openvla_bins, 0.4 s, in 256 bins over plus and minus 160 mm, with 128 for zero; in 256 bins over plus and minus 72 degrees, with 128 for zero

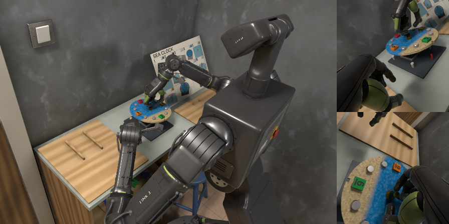R -67 -33 1275, -4 74 67, -85 32 -41, 14, tips 17 26 106, 17 68 108, 6 44 74, -10 40 66, -21 39 59. L -123 103 1105, 9 56 83, 28 78 -56, 15, tips 15 -26 124, 15 -68 125, 6 -43 74, -10 -41 66, -22 -39 60. Base. Camera 864, 9 -79 -61

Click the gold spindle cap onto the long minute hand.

116 136 128 129 124 123 37 128 128 128 128 128 128 128 128 128 128 128 128 128 128 128 128 128 128 128 128 128 38 128 128 128 128 128 128 128 128 128 128 128 128 128 128 128 128 128 128
